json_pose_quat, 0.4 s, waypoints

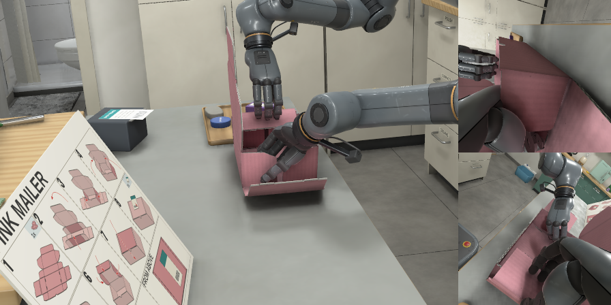R 454 -123 874, 2 -12 -99, -5 99 -12, 35, tips 16 23 123, 26 76 124, 6 75 124, -15 72 121. L 484 99 802, 67 0 -74, -1 100 -1, 0, tips 15 -38 123, 24 -51 125, 6 -51 123, -13 -50 121. Base. Camera 555 1355 1321, 0 -94 -35, -100 3 -7
{"right": {"position": [0.454, -0.123, 0.874], "rotation": [0.007, -0.023, 0.998, -0.059], "gripper": 0.035, "thumb": [0.016, 0.023, 0.123], "index": [0.026, 0.076, 0.124], "middle": [0.006, 0.075, 0.124], "ring": [-0.015, 0.072, 0.121]}, "left": {"position": [0.484, 0.099, 0.802], "rotation": [0.358, -0.006, 0.934, -0.004], "gripper": 0.000, "thumb": [0.015, -0.038, 0.123], "index": [0.024, -0.051, 0.125], "middle": [0.006, -0.051, 0.123], "ring": [-0.013, -0.050, 0.121]}, "base": [0.000, 0.000, 0.000]}

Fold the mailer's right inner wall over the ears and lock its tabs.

{"right": {"position": [0.457, -0.140, 0.883], "rotation": [0.003, -0.024, 0.998, -0.060], "gripper": 0.031, "thumb": [0.017, 0.023, 0.123], "index": [0.026, 0.071, 0.124], "middle": [0.006, 0.071, 0.124], "ring": [-0.015, 0.071, 0.121]}, "left": {"position": [0.483, 0.102, 0.789], "rotation": [0.351, -0.004, 0.937, 0.002], "thumb": [0.022, -0.070, 0.108], "index": [0.022, -0.033, 0.116], "middle": [0.006, -0.044, 0.119], "ring": [-0.013, -0.046, 0.119]}}
